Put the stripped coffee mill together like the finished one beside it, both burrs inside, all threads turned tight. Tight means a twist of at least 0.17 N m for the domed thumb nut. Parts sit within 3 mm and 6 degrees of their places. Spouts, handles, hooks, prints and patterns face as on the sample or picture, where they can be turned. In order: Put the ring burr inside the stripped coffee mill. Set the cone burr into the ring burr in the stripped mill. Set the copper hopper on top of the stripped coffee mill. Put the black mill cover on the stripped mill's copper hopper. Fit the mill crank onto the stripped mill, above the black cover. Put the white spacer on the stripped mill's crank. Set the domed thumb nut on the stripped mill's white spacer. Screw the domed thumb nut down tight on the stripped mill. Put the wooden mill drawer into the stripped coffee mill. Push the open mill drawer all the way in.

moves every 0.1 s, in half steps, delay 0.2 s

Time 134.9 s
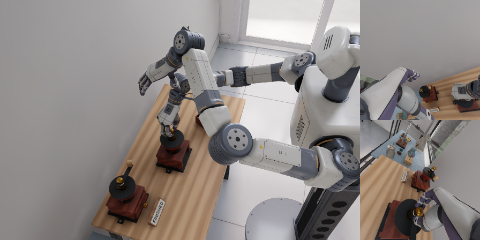C549 R476782480501600500430500428018t513531624i524563624m506565625r490543556l478542551e557761538 L474696459500600500600500493096t515512623i521394624m504394625r487393622l472396602e524681385

R497498500500552500500t506521493i498491498m500489496
R497500500500546500500t508523492i498490497m500487495
R499500501500542500500t510526490i497489496m499486494
R497500503500540500500t512526490m499486494
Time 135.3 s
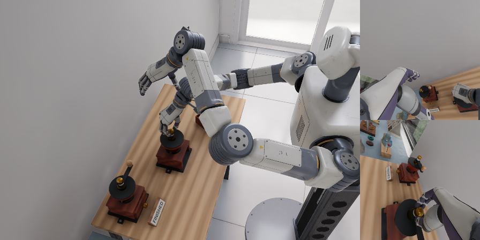C549 R476782479500600499409500458017t508531623i525562625m507566625r490543556l478542551e558764537 L474696459500600500600500493096t515512623i521394624m504394625r487393622l472396602e524681385

R497500503501530499500t514526490i497490497
R500498500501520499500t514526490i497487496m500489495
R501498499500516500500
R501500499500516500500
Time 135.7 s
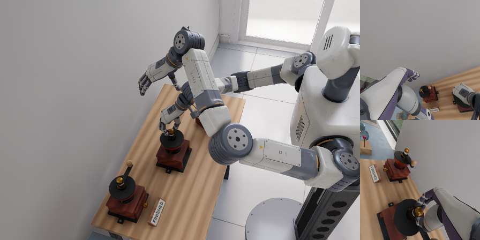C549 R476782480500600500403500477016t508532623i524564625m506563624r490543556l478542551e558765535 L474696459500600500600500493096t515512623i521394624m504394625r487393622l472396602e524681385

R501500499500514500500t515526490i497485495
R501498499501514499500
R501498499501514499500t517526490
R500500497500514500500
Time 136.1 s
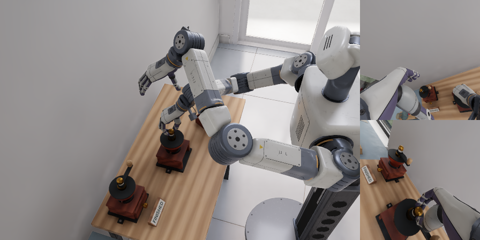C549 R476782480500600499401500487016t508532623i524564625m506564624r490543556l478542551e558766534 L474696459500600500600500493096t515512623i521394624m504394625r487393622l472396602e524681385

R501500499501516501500
R500500500500516500500
R499500501500516500500
R499500501500514500500
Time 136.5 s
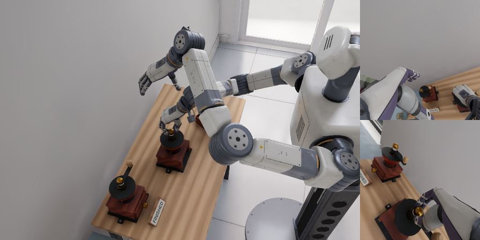C549 R476782480500600500400500498018t513531624i524564625m506565624r490543556l478542551e557767531 L474696459500600500600500493096t515512623i521394624m504394625r487393622l472396602e524681385

R500500500501514499500
R500500503501516499500t503525489i497487495m499487495
R502500507500516500500t496519492m499486494
R503498508500514500500t491513495i499491497m500489496
